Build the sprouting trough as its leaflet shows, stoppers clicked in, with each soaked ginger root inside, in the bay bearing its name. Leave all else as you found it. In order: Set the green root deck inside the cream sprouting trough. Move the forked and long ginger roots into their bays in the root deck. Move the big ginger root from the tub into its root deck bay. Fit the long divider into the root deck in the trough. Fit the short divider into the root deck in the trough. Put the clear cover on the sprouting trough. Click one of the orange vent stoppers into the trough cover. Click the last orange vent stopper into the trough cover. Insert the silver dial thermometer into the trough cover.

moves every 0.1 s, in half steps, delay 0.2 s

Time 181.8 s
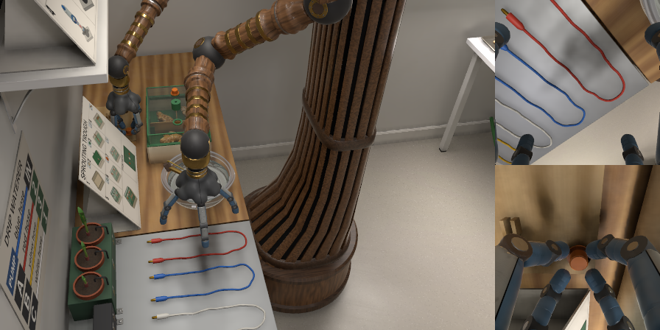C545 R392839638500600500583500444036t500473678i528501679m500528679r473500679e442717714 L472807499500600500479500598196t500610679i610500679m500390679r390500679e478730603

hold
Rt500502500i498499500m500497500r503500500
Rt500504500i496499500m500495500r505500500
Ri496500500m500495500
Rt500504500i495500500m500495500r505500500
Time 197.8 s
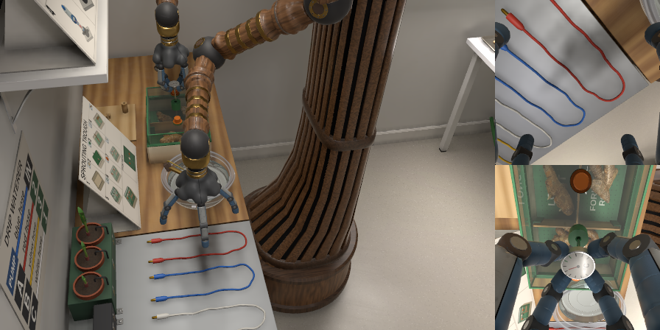C545 R441786638500600502583501444034t500472678i530501678m500525678r476500677e442692738 L472807500500600500479500598196t500610679i610500679m500390679r390500679e478730603

R503508500
R504506498
hold
Ri457497470m503459471r536499476
hold
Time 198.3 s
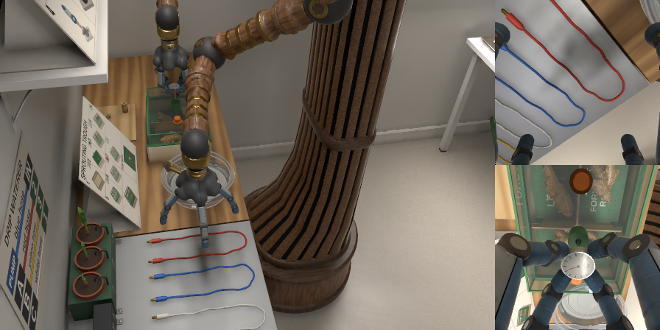C545 R441789639500600502583501444034t500472678i530501678m500525678r476500677e443693738 L472807500500600500479500598196t500610679i610500679m500390679r390500679e478730603

hold
R501514498
R501532498500502500500
R503542500
R503546500
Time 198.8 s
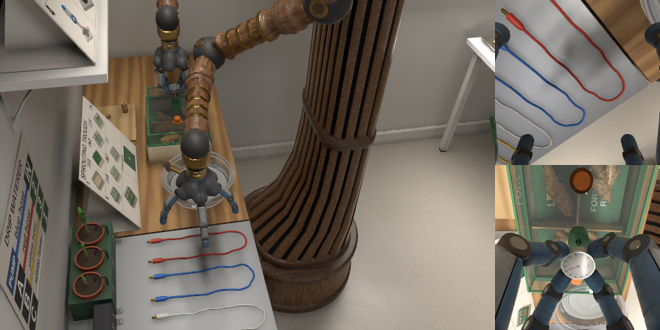C545 R441791638500600502583501444034t500472678i530500678m500525678r476501677e443695738 L472807500500600500479500598196t500610679i610500679m500390679r390500679e478730603

R503540500
R503530500
R503520500
R501514498t500530481r535498477
R501508498
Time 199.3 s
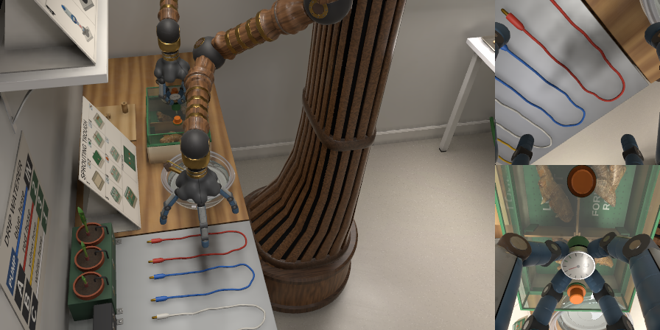C545 R441802639501600502583500444034t500472678i530500678m500525678r476501677e445701737 L472807500500600500479500598196t500610679i610500679m500390679r390500679e478730603

hold
hold
R501498498
hold
hold
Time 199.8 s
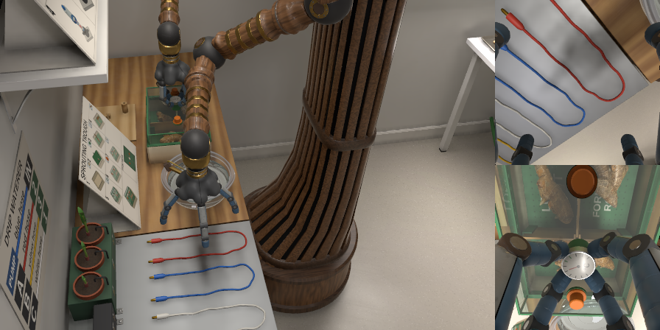C545 R441803639500600502583501444034t500472678i530500678m500525678r476501677e445701736 L472807500500600500479500598196t500610679i610500679m500390679r390500679e478730603

hold
Rt500519490i471498485m501473485r522498488
Rt500503498i495500498m500495498r504500498
Rt500499500i501500500m500501500r499500500
Rt500499500r499500500
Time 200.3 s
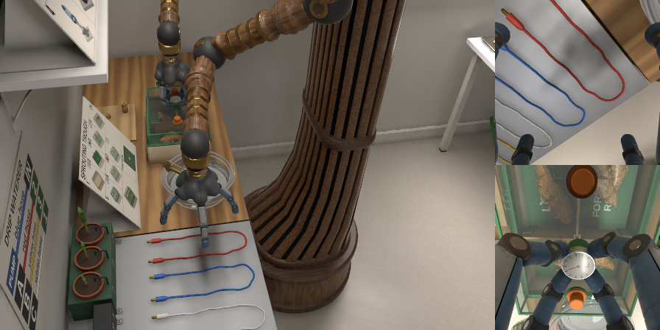C545 R441803639500600502583501444035t500472678i531500679m500526678r476501677e445701736 L472807500500600500479500598196t500610679i610500679m500390679r390500679e478730603

Rt500499499i501500499m500501499r499500499
Rt500498499i501500499m500501499r498500499
Rt500492500i506499499m500510500r489499500
Rt500492501i508499500m500512500r488499501
Rt500495501i506499501m500509501r491499502
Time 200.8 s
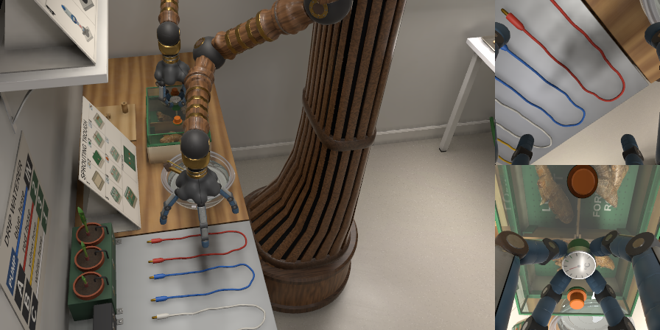C545 R441803639500600502583501444041t500468677i534501678m500529678r473501677e445701736 L472807500500600500479500598196t500610679i610500679m500390679r390500679e478730603

Ri501500501m500503501
Rr498500501
hold
hold
R503482500
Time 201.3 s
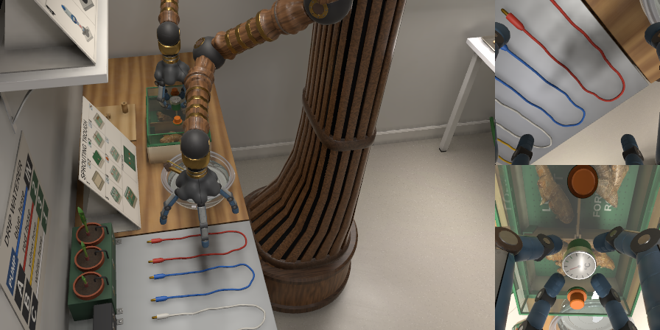C545 R441803639500600502583501444058t500461679i539500679m500539679r462500679e445701736 L472807500500600500479500598196t500610679i610500679m500390679r390500679e478730603

R503462500
R503440505
R503428515
R502426542
R504432569500500500500
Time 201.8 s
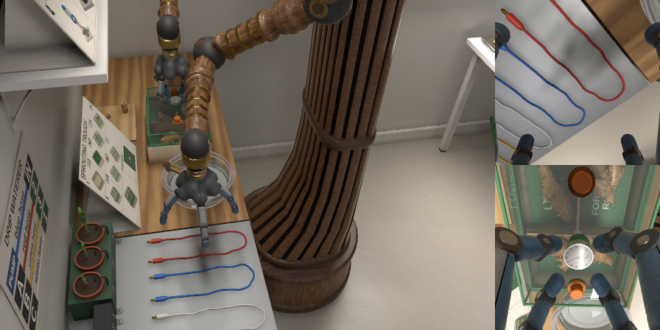C545 R441794640500600501583501444058t500461679i539500679m500539679r462500679e444695740 L472807500500600500479500598196t500610679i610500679m500390679r390500679e478730603

R503444587
R504454592
R504466582
R502474568e543458552
R503484548
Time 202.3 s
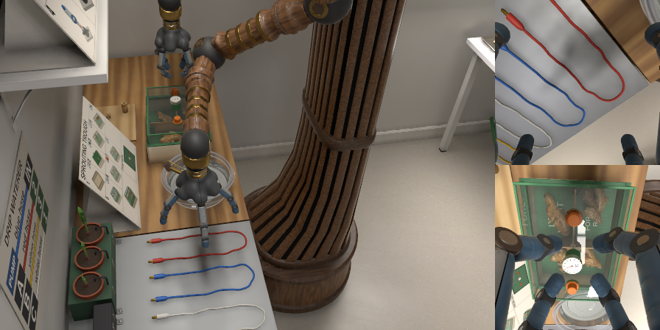C545 R441778661499600501583501444058t500461679i539500679m500539679r461500679e458681761 L472807500500600500479500598196t500610679i610500679m500390679r390500679e478730603

R502490530
R502494514
hold
hold
hold
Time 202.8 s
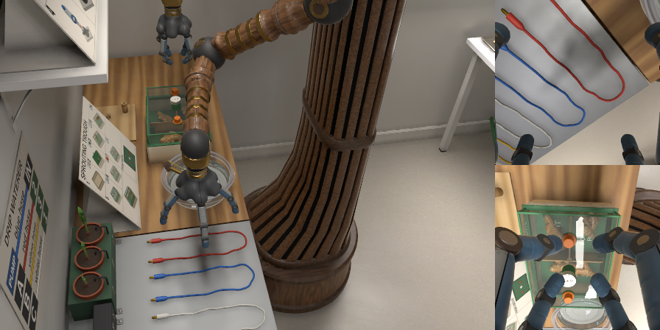C545 R441775670500600501583501444058t500461679i539500679m500539679r461500679e463676767 L472807499500600500479500598196t500610679i610500679m500390679r390500679e478730603

hold
hold
hold
hold
hold
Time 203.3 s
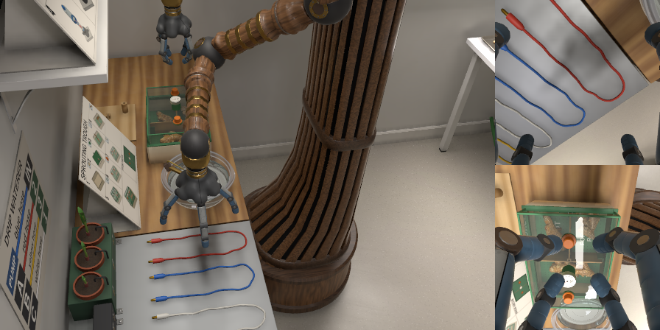C545 R441775670500600501583501444058t500461679i539500679m500539679r461500679e463676767 L472807500500600500479500598196t500610679i610500679m500390679r390500679e478730603

hold
hold
hold
hold
hold
